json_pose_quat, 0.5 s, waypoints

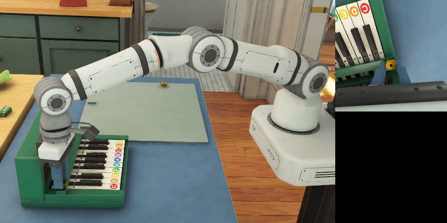R 766 248 960, 0 1 -100, 25 97 1, 24. Camera 647 1046 1571, -15 -87 -47, -99 14 5
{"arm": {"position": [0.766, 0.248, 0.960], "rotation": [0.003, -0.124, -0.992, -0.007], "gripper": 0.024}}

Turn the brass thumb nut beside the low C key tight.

{"arm": {"position": [0.766, 0.248, 0.961], "rotation": [0.001, -0.424, -0.906, -0.002], "gripper": 0.000}}
